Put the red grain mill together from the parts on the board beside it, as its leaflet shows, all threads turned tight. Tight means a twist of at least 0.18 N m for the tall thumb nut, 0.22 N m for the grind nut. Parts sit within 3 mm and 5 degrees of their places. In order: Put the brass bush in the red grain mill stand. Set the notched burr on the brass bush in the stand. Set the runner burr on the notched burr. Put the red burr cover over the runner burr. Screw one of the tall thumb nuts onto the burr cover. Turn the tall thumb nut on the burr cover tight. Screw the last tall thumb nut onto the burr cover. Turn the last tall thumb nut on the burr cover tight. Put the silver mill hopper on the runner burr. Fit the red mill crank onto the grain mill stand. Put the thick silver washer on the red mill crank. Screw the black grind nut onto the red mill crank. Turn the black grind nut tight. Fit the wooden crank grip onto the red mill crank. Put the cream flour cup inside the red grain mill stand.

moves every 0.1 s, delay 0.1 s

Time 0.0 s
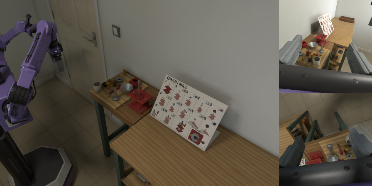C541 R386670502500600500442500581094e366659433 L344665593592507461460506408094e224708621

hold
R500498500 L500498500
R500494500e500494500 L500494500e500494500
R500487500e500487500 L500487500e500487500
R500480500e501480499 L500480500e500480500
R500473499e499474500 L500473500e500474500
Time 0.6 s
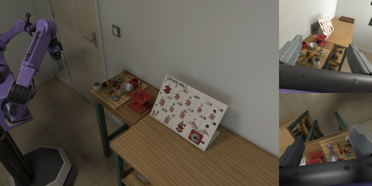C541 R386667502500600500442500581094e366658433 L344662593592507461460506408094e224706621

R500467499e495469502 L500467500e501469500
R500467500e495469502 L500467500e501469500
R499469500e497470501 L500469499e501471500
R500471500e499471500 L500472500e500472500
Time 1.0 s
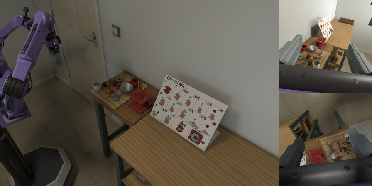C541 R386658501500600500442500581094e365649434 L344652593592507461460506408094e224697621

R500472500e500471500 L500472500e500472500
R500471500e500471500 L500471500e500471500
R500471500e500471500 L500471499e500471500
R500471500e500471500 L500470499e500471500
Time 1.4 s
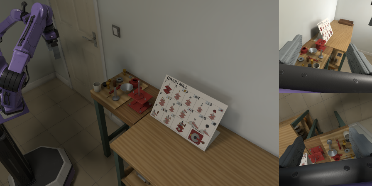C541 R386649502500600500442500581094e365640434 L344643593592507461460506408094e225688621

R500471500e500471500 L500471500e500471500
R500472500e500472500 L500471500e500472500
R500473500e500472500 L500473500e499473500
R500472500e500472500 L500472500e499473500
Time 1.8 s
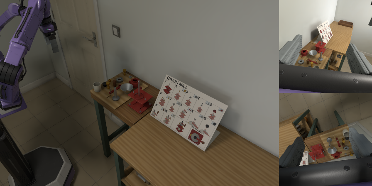C541 R386639502500600500442500581094e365630434 L344634593592507461460506408094e225679621

R500472500e500472500 L500472500e500472500
R500472500e500472500 L500472500e500472500
R500473500e501473499 L500473500e499473500
R500476500e504475498 L500476500e498475500
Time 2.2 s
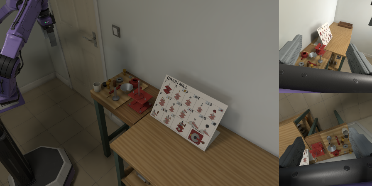C541 R386631502500600500442500581094e365622434 L344625593592507461460506408094e225670621

R500481499e506480497 L500481500e498479499
Re505487497
hold
L500498500
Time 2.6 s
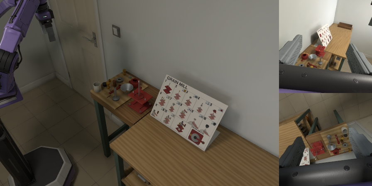C541 R386625501500600500442500581094e366615433 L344620593592507461460506408094e224663621

hold
R500499501
hold
hold
B500500499
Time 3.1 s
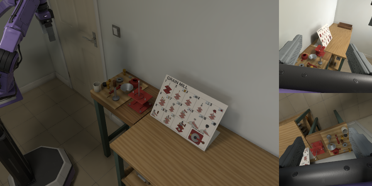C541 R386625502500600500442500581094e366614433 L344619593592507461460506408094e224663621

B500500495
B500500489
B500500482
B500500475
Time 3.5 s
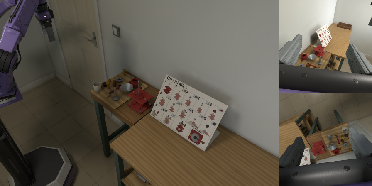C541 R386625500500600500443500582094e364614431 L345619592591507459458506409094e227663623

R500500498 B500500468
B500500462
B500500456
L501500499 B500500450
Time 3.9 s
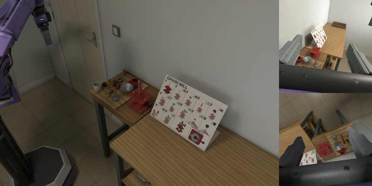C541 R386625491500600500450500587094e359614425 L353619587587507452451506413094e237663626

B500500444
B500500440
B500500435
B500500431
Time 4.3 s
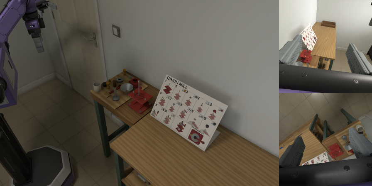C541 R384625474500600500465500594094e347614413 L366619574579507438438506422094e258662631

R500500499 L499499499 B500500426
B500500423
B500500419
L500500499 B500500417
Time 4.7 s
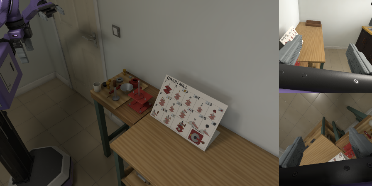C541 R376625453500600500485500599094e327614401 L380619554564507423423506437094e286662633

R499499499 L500500499 B500500415
B500500413
B500500412
B500500411
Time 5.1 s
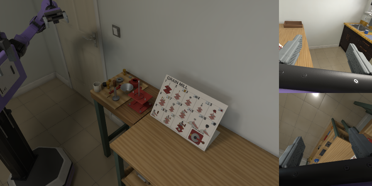C541 R363625431500600500510500600094e302614392 L391619528543507410410506457094e319662628

B500500412
B500500412
B500500413
B500500414
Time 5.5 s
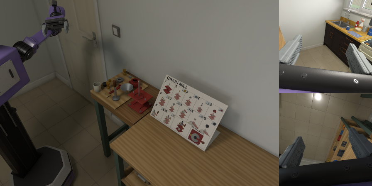C541 R343625412500600500535500594094e274614390 L395619498519507402402506482094e351662613

B500500417
B500500419
B500500422
B500500426
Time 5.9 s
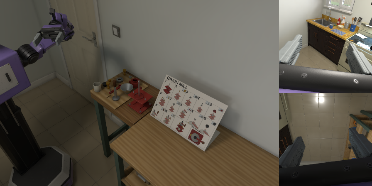C541 R320625399500600500557500583094e249614395 L392619471494507400400506506094e377662593

B500500430
B500500435
B500500439
R501500500 B500500445
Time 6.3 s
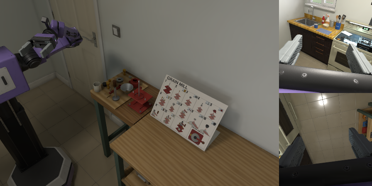C541 R296625393500600500574500567094e224614406 L382619446472507404404506529094e398662566

B500500450
B500500456
L501500501 B500500462
B500500468
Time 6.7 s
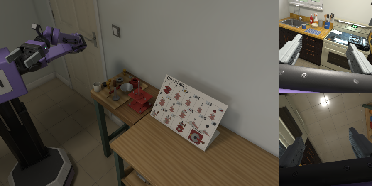C541 R283625392500600500582500557094e215614413 L375619433460507409409506541094e404662553

R501500501 B500500474
B500500481
B500500488
L501500501
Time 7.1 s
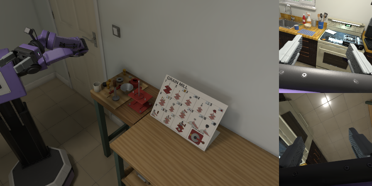C541 R275625392500600500586500551094e208614418 L370619426453507412412506548094e408662543

B503500503
B509500513
L501500500 B517500524
R503501497 L503501498 B524501535
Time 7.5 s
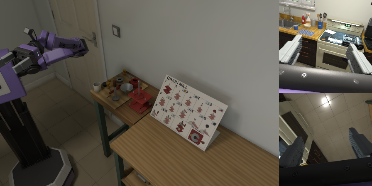C541 R276624391501600500586500552094e212614414 L371619426454507412412506547094e409663543

B530501544
R505501497 L504501498 B536502552
B542502559
B547503566
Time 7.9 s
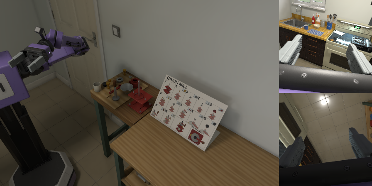C541 R299625379500600500578500563094e233614392 L388619427466507406406506534094e409663549

L502500501 B551503571
B554504577
B557504580
R502500501 B559505582
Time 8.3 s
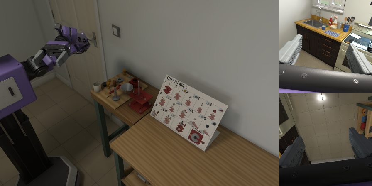C541 R331625369500600500565500576094e260614373 L410619433484507402402506517094e408663556

B559505582
B559505583
B557505580
B556504577
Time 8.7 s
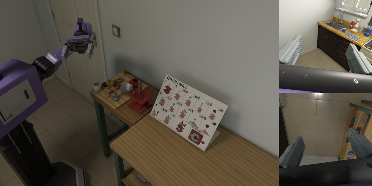C541 R376625365500600500545500590094e306614351 L437619447508507401400506492094e405663565

B552504572
B549504567
B544503562
B539503553
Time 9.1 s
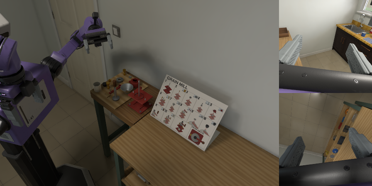C541 R421625373500600500521500598094e360614342 L460619466532507406405506468094e399663574

B533502545
B527502537
R496499499 L497499499 B520501526
B513501518
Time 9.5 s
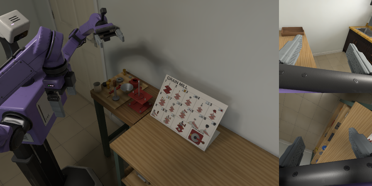C541 R441625381500600500510500600094e380614342 L469619478543507410410506458094e397663577

R496499498 L497499497
L497499498
hold
hold
